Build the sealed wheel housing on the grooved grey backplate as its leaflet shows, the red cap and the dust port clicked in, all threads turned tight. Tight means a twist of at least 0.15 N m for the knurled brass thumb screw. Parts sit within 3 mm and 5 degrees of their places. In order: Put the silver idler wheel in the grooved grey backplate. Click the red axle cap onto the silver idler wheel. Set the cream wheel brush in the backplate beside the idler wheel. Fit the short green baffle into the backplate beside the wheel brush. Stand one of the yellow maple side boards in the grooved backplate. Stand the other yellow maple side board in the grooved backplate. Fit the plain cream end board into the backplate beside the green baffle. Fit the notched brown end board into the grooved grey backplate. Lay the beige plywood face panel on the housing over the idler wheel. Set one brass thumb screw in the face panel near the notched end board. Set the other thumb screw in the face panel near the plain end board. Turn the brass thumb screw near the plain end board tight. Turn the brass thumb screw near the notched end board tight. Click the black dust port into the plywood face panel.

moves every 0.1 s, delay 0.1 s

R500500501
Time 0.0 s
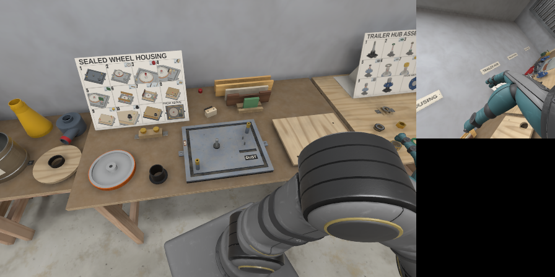C551 R597587314457498590586469540081t513490603i518589604m503590605e539546274

Rm500499500
Ri498500500m500484499
Ri496500500m500463488
Ri496500500m501454468
Ri497500500m502466463
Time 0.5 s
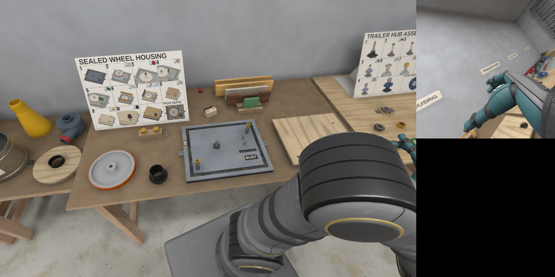C551 R597587314457498590586469540073t513490603i515589604m503561599e539546274

hold
hold
Rm500499494
hold
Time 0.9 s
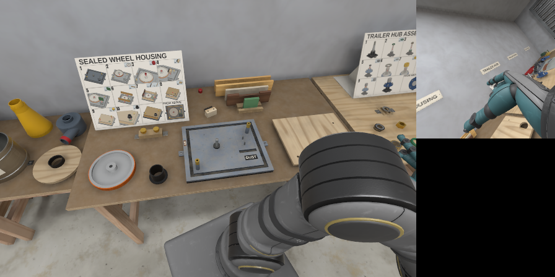C551 R597587314457498590586469540061t513490603i513589604m505537566e539546274

R499500502
R498502506499499500500
R497505512497497501500
R495509521495494502500
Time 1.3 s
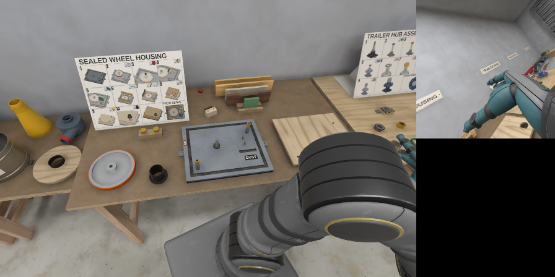C551 R597588315456498590586469541061t513489603i513589604m505537563e539546274

R492514530492492503500
R488519540490489503500
R482524548487487503500
R476529555485484502500
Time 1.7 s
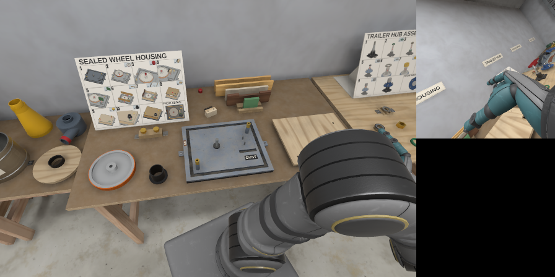C551 R594592323449504586583475551061t513489603i513589604m505537563e540546275

R468534561482481502500
R458539565480479500500
R448543566478477498500e503502518
R438546565476475495500e500502521
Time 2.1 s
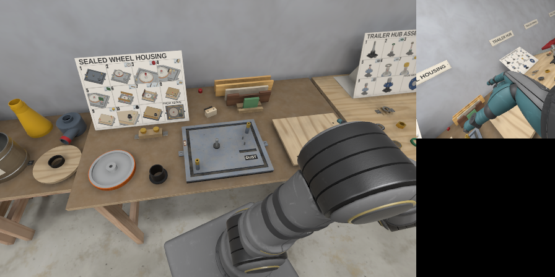C551 R583603341432517572571487570061t513489603i513589604m505537563e542547278

R428550562475473491500e498502524
R419552558475471488500
R411553550476470484500
R404553542478468480500
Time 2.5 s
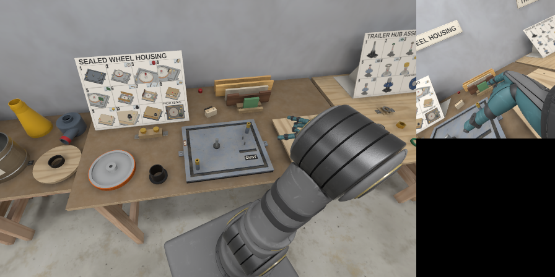C551 R561619359418539542547503588061t513489603i513589604m505537563e542547284

R400553532481467477500e486503526
R397551524484467474500e481503527
R397548518486470473500e476504526
R397544515489475473500e473504524
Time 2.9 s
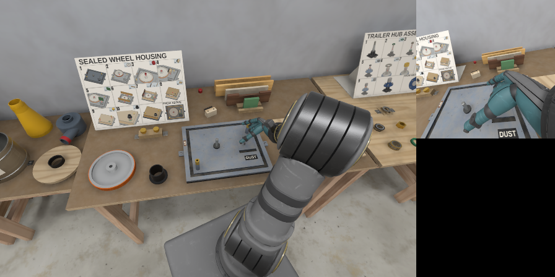C551 R531637368422563503516515598061t513489603i513589604m505537563e539549292

R398538515492483475500e470505522
R398531517495492478500e467506521
R397523517498502482500e464507518
R394515514502510487500
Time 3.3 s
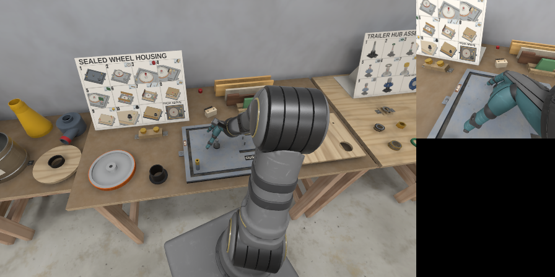C551 R500649372443580483503522597061t513489603i513589604m505537563e531550300

R393507507505516492500e459508510
R393500497508518497500e457508505
R396494486510518501500e457508500
R401488477512517504500e459508495
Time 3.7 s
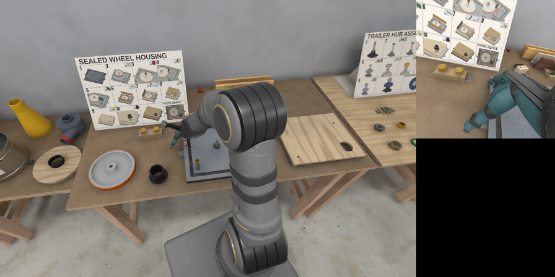C551 R468653374449586495519517597061t513489603i513589604m505537563e519552304

R408485468513515507500e461508492
R418483461513514509500e464507489
R428483457513512511500e467507487
R438483455512510512500e471507486
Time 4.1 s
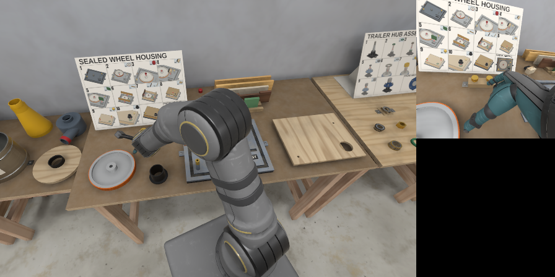C551 R439648365445582515534506594061t513489603i513589604m505537563e507555302

R449484457510508512500e475506486
R458485459508506511500e479505486
R468487465507505510500
R476489472505504508500
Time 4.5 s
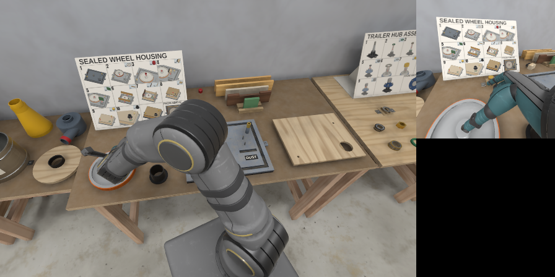C551 R423643352437572528542501591061t513489603i513589604m505537563e498557298

R484493480503503506500
R491495488
hold
hold
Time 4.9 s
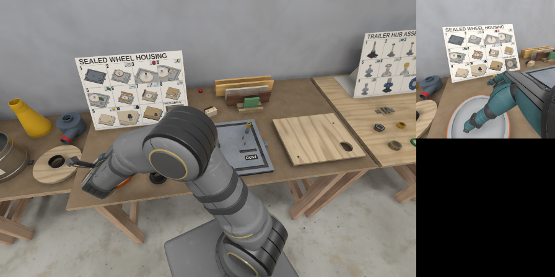C551 R418641346434567533545500589061t513489603i513589604m505537563e495558295

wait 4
R502500501
hold
hold
R501499501
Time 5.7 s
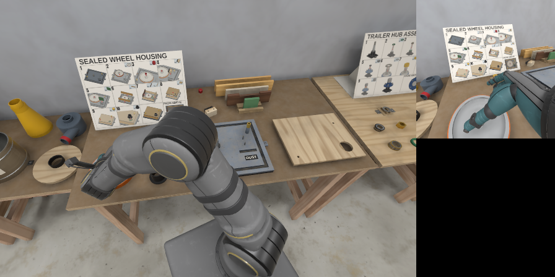C551 R418641346433567533545500590061t513489603i513589604m505537563e495558295

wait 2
R501515501501500500500t500505501i500495501
R500531501t500511501i500490501
R500543501t500513501i500492501
R500543501t500505500i500494500
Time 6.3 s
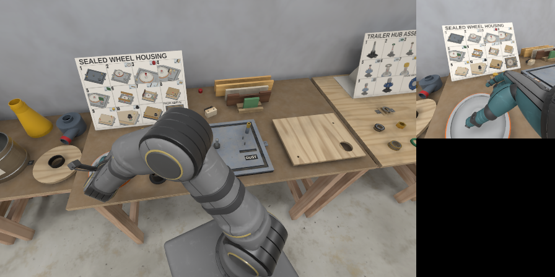C551 R418645346434567533545500589049t513497605i513581605m505537563e493559296

R501531501t500504500i500495500
Rt500511500i500487500m500500499
Rt500502500i500498500
hold
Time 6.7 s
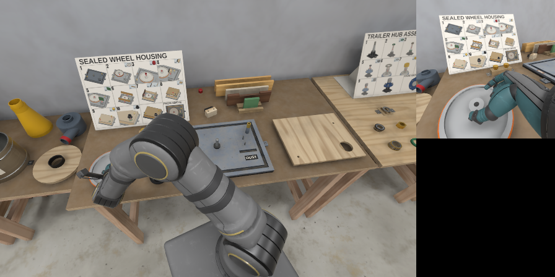C551 R418655346433567533545500590034t513507605i513571605m505537562e487565299

R501500500t500497500
hold
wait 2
R498509503t500502500i500496500
R494518505t500504500i500495500
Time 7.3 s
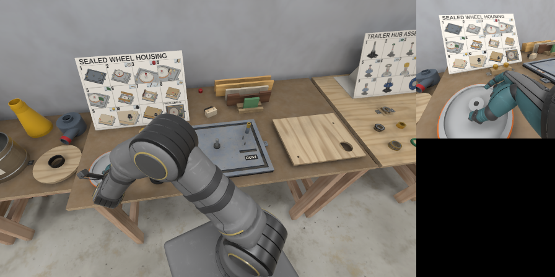C551 R418655346434567533545500590039t513504605i513575605m505537562e487565299

R492525506t501520498i501480498m500500499
R491524506t500502500i500499500m500500501
R494517504m500500501
hold
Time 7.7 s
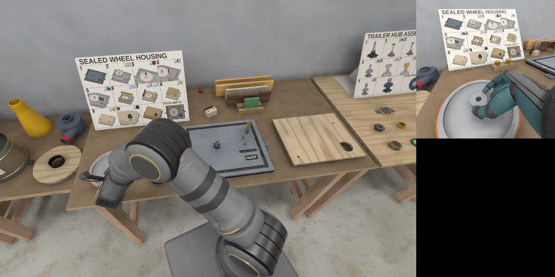C551 R415661347434567533545500589021t513516604i513562605m505537562e483570301

hold
hold
hold
Rt500503500i500497500
Rt500508500i500491500
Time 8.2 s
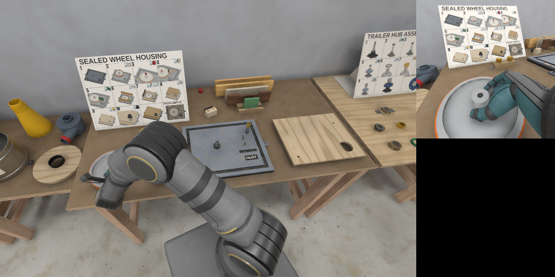C551 R414664348434567533545500590032t513508605i513570605m505537563e482572302

Rt500505500i500493500
Rt500506499i500495499m500500499
Rt501512498i501489498m500500497
Rt501518496i502483496
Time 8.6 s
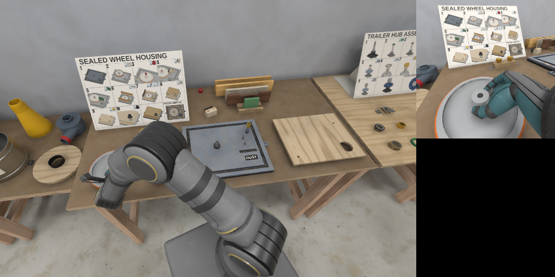C551 R415664348434567533545500589022t513516604i513563605m505537562e482572302

Ri502484497m500500497
Rt501517496i502482496m500500497
R501497501500501500500
R504485501500505500500i501482495m500500497
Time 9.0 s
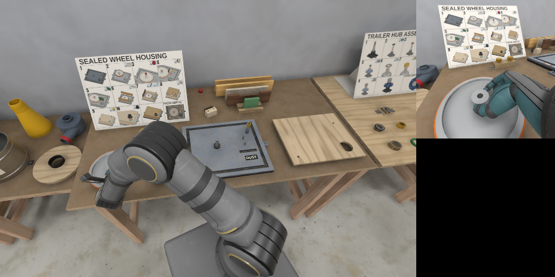C551 R414664348434567533545500590017t513519604i514561605m505537558e482572302

R510472502500509500500t502518495
R524460505500516500500
R538456508500521500500m500500498
R553458512500524500500
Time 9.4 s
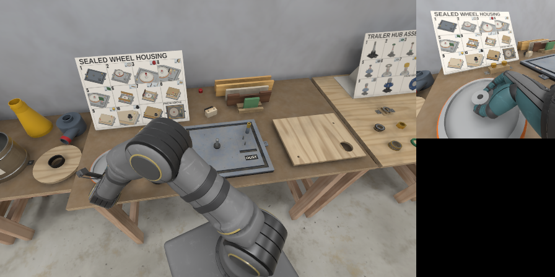C551 R418656349437567540553500585017t512518604i512560605m505537556e485568300

R561464514500525500500
R567471515500524500500m500501498
R570477516500524500500
R571481517500523500500
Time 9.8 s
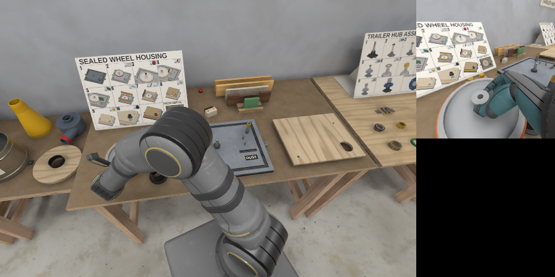C551 R436646353449567554573500568018t512518604i512560605m505537553e493560297

R573484518500523500500
R573485518500523500500
R572486518500523500500
R572486518500523500500
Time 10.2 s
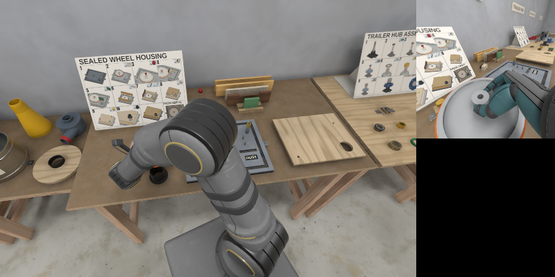C551 R459641359464567565587500549018t512519604i512560605m505538553e501554295

R572486518500523499500
R571487518500523499500
R571488517500523499500
R571492517500524500500
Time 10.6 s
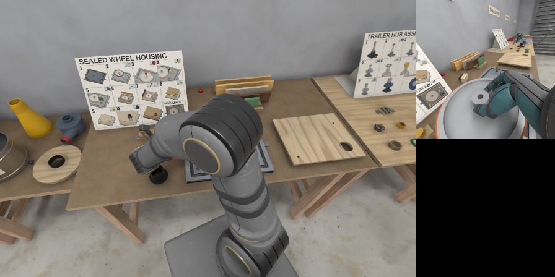C551 R481637365481567572596500526018t512519604i512560605m505538553e508551293

R570496517500524500500
R565505517500525500500
R557513515500525500500
R543523511500523500500
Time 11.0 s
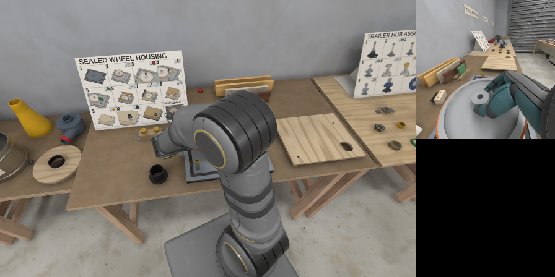C551 R503637371499567574600500501018t512519604i512560605m505538553e512550294

R528527508501519500500
R515522504501513499500
hold
hold
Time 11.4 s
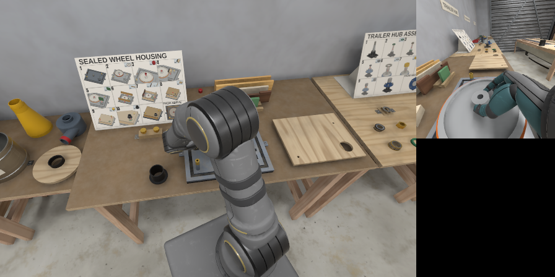C551 R512644373514567573598500481018t512519604i512560605m505538553e509554302

R501500499
hold
hold
hold
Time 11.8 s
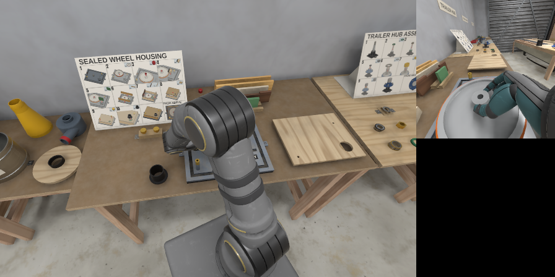C551 R513645373516566573598499480018t512518604i512560605m505538553e508555304

hold
hold
hold
hold
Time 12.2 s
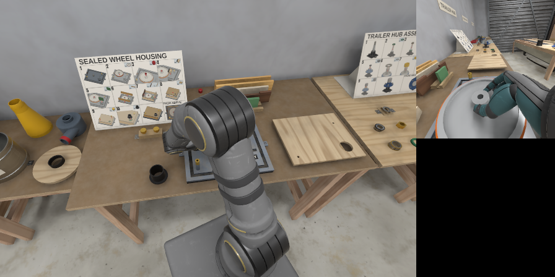C551 R513645373516566573598499480018t512518604i512560605m505538553e508555304

hold
R499504500503500500500
R499509500505500500500
R499515500505500500500
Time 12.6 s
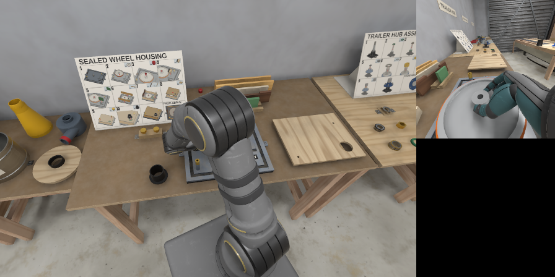C551 R512646373516566574598499480018t512518604i512560605m505538553e508555304

R499517500
R500519500
R500519500
R500519500
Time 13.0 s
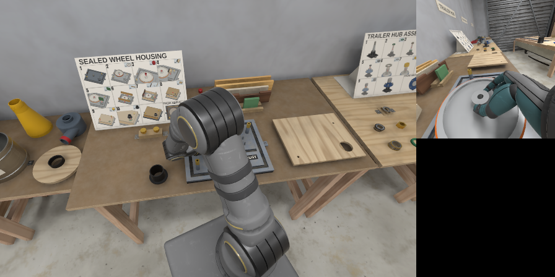C551 R512651373516563576598500480018t512519604i512560605m505538553e505558307

R500518500
hold
R500506499
hold
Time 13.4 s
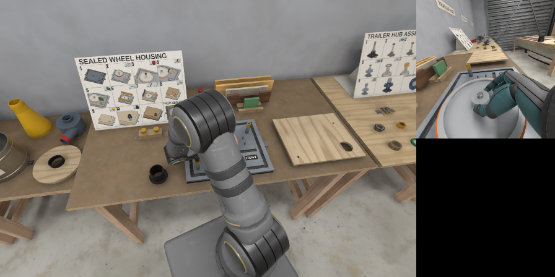C551 R512657373516563576598500480018t512519604i512560605m505538553e502562310

R500500499
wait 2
R500499500t502513497i502487497
R500498500t501505499i501495499
Rt500499500i500501500
Rt500499500i500501500
Rt500498500i500501500
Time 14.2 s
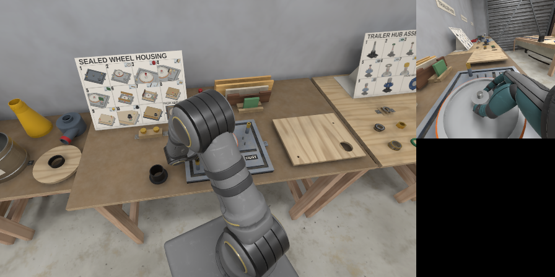C551 R512657373516563576598500480020t512518604i512562605m505538553e502562311

Rt500498500i500502500
Rt500494500i500505500m500500502
Rt500493500i500507500m500499505
Ri501504500m500498506
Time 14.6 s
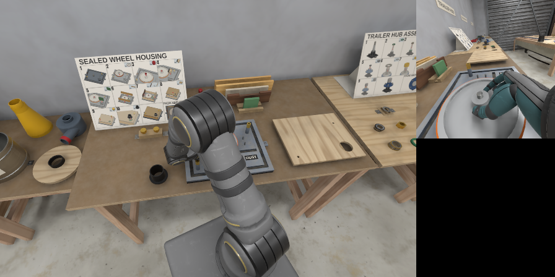C551 R512657373516563576598500480026t512513604i512566605m505538554e502562311

R500499500i501502500m500499506
R499488495500497500500t501499500m500500505
R496476491500494500500
R489467494500488500500
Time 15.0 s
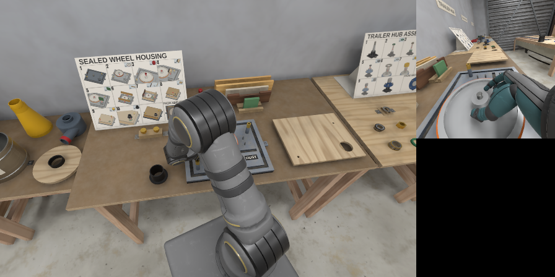C551 R512655373515563576598500481031t512509604i513569605m505536561e502561310

R480467504500482500500
R470480522500479500500
R462496539500478500500
R459509549500479499500
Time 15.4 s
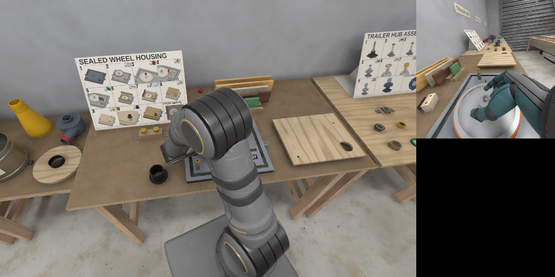C551 R505646375501563578600500499031t513509604i513569605m505536562e507555303

R460514551500481500500
R471511538501486500500
hold
R494503509
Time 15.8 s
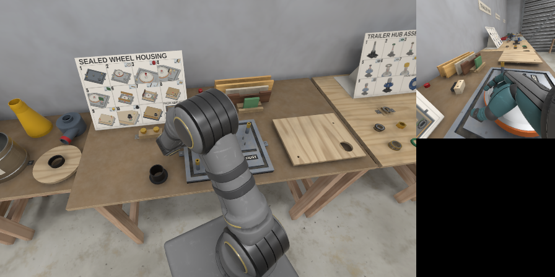C551 R493650388487563577598500517031t513509604i513569605m505536562e503560309

hold
hold
hold
hold
B503499491
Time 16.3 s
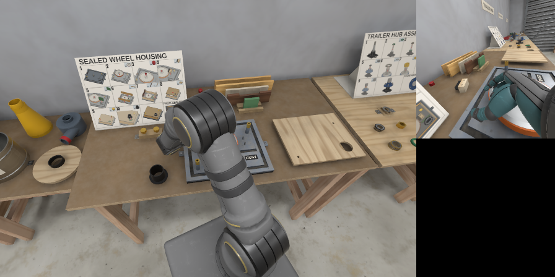C551 R492650390485562577598500519031t513509604i513569605m505536562e502561310

B510496475
B517493456
B523491442
B525490435
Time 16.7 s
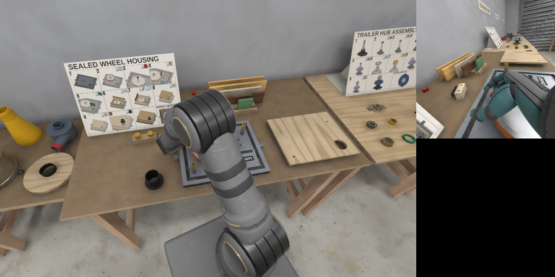C551 R492650390485562577598500519031t513509604i513569605m505536562e502561310

B525489435
B521490443
B516493458
B508497477
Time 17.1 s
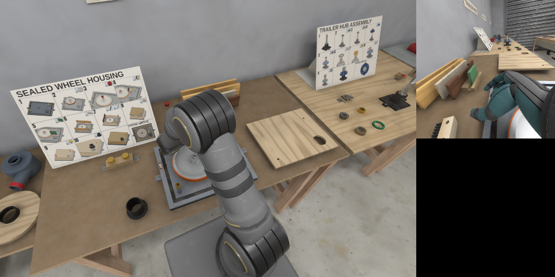C551 R492651389485562577598500519031t513509604i513569605m505536562e502561309

hold
hold
hold
hold
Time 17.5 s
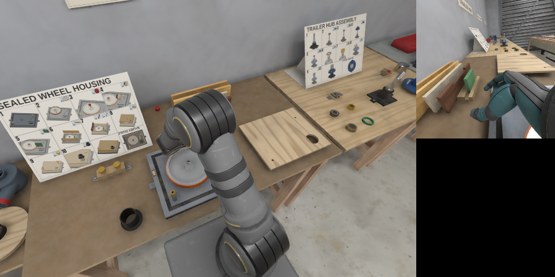C551 R492650390485562577598500519031t513509604i513569605m505536562e502561310

R492494510500493500500t500502500i500499500
R484487520500487500500t500504500i500496500
R475480531500480500500t501510500i501490500m500500499
R470477537500477500500t500500501i500499500m500500501
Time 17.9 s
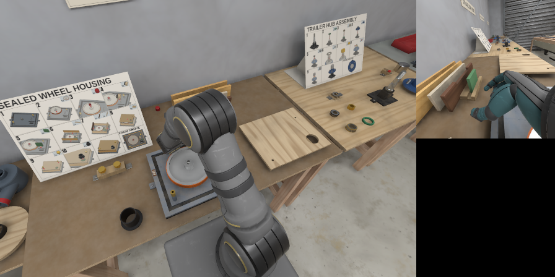C551 R490649392481562576597500524029t513511604i513568605m505536562e503561310

R467476542500475500500t500498500m500500501
R466476546500474500500t499496500
R465477551500474500500
R464478556500474500500i500501500
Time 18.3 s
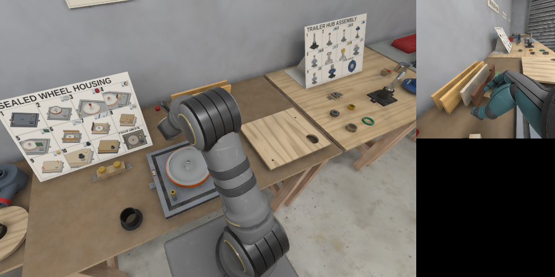C551 R480642403463563569588500547027t513512605i513567605m505536563e505560311

R465481561500475500500
R467482563500476500500
R470478558500477500500
R473474547500479500500
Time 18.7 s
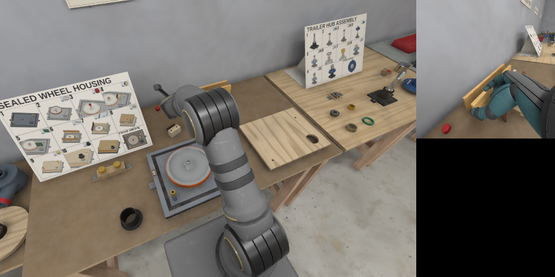C551 R468637421447563556573500569028t513511605i513567605m505536563e505566317

R478480522501480501500
R482495499501483501500
R481521491500485501500
R476543494500487500500
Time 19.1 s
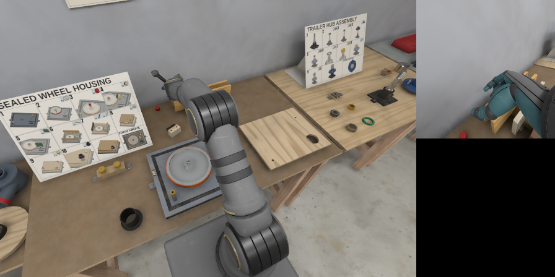C551 R460631430436563544556500583028t513511605i513567605m505536563e506570322

R473559504499490500500
R473562510500492500500
R476556511500494501500
R481546509
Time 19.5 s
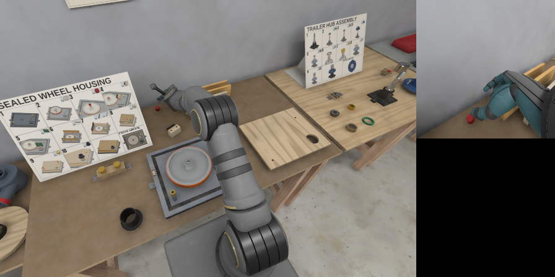C551 R452646429431563535546500589028t513511605i513567605m505536563e507579329

R488530506
R493516503
hold
hold
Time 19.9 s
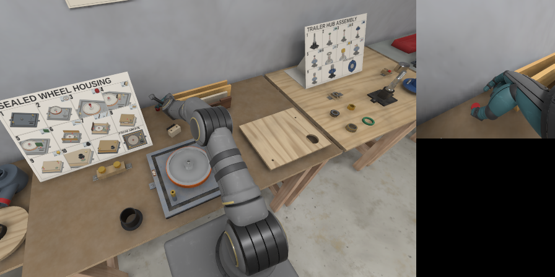C551 R447658431430563533543500590028t513511605i513567605m505536563e506591334

hold
hold
hold
R496509502t500501500i500499500
R492518504t500506500i500494500m500500499
